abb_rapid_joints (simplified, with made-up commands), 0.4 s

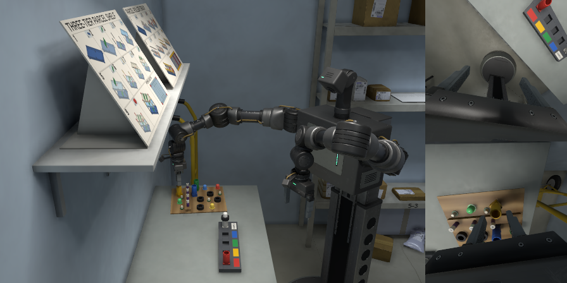R joints 89 55 -117 52 -68 16 -72, 521 -634 95, 0 0 -100, -31 -95 0, 44. L joints 119 17 -103 134 -68 17 -153, 369 118 286, 0 0 -100, 0 -100 0, 110. Torso joints 747. Base. Camera 1267 1041 1060, -46 -80 -37, -87 50 -1
T_ROB_R: MoveAbsJ [89.2,55.4,-117.0,51.8,-67.5,16.2,-72.1], v10, fine, tool0;
T_ROB_R: g_MoveTo 44.0;
T_ROB_L: MoveAbsJ [118.8,17.2,-103.1,134.4,-67.6,16.6,-152.7], v10, fine, tool0;
T_ROB_L: g_MoveTo 110.0;
Set_torso [747.1];
Set_base [0.0,0.0,0.0];

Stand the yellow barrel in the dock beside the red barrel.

T_ROB_R: MoveAbsJ [88.5,55.2,-116.8,51.7,-67.0,16.2,-71.8], v10, fine, tool0;
